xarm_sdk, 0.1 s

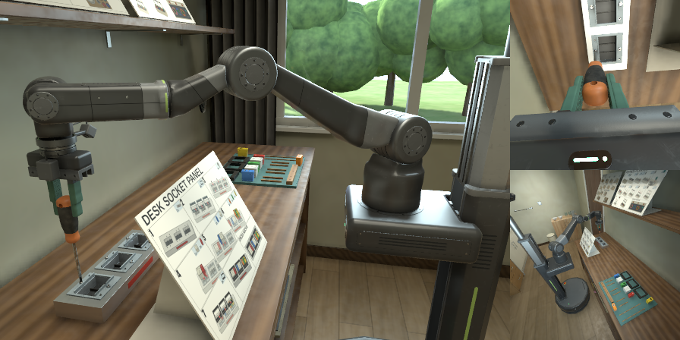R 735 367 221, 1 0 -100, -100 0 -1, 31. Base. Camera 216 979 541, 20 -93 -32, -98 -21 0
arm.set_servo_cartesian([735.1, 367.2, 220.5, -179.6, 0.2, -90.2])
arm.set_gripper_position(238)
base.move(0.0, 0.0, 0.0)

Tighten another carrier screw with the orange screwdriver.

arm.set_servo_cartesian([736.0, 366.4, 219.3, -180.0, 0.2, -114.7])
arm.set_gripper_position(166)
base.move(0.0, -0.2, 0.0)
